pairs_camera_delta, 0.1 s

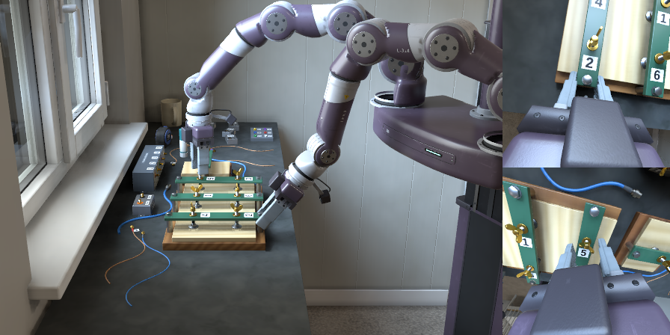R -140 -1 1709, -1 94 33, -40 -31 86, 43. L 28 123 1500, -62 74 27, -1 -35 94, 34. Base. Camera 687, 0 -94 -34

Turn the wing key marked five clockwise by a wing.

R: position x=+0 y=+0 z=+0 rotation rx=+0.3 ry=-25.2 rz=-8.8 | L: position x=+0 y=+0 z=+0 rotation rx=+0.1 ry=+0.1 rz=+0.0 grip=-34 | base forward=+0 left=+0 turn_left=+0.0
